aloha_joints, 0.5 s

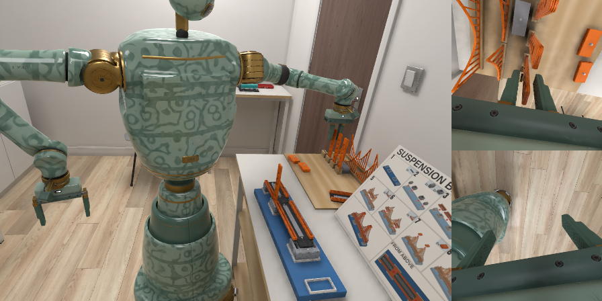R joints -5 101 -58 137 41 -47 85, 152 -398 790, 0 0 -100, 0 -100 0, 110. L joints 115 131 -109 99 111 -106 -16, 126 663 911, -1 0 -100, -33 -95 1, 24. Torso joints 327. Base. Camera 965 -249 1376, -81 38 -44, 40 92 5
[2.013, 2.289, -1.895, 1.724, 1.941, -1.853, -0.271, 0.22, -0.096, 1.756, -1.015, 2.397, 0.723, -0.818, 1.482, 1.00, 0.327, 0.000, 0.000, 0.000]

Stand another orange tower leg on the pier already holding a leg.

[2.051, 2.295, -1.960, 1.708, 1.885, -1.800, -0.301, 0.22, -0.096, 1.757, -1.015, 2.398, 0.722, -0.818, 1.483, 1.00, 0.326, 0.000, 0.000, 0.000]
